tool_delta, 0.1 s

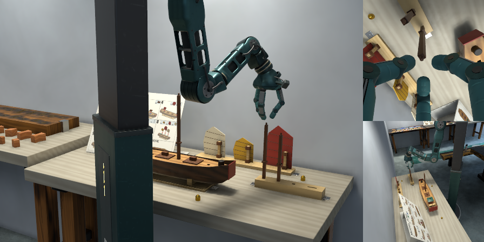R 297 369 1618, 0 100 0, -100 0 -1, 25, tips 0 -21 153, 18 11 153, -18 10 152. Base. Camera 1377, 0 24 97, 100 0 0

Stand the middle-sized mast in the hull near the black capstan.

R500498519500500501499i500500500m500500500 B500500500
